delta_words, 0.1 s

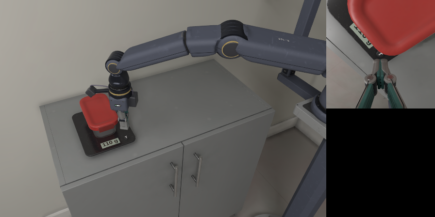R -121 631 657, 0 100 1, 16 -1 99, 0. Camera 710, 0 65 76, 100 0 0

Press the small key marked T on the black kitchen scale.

R down 28 tipaway 0
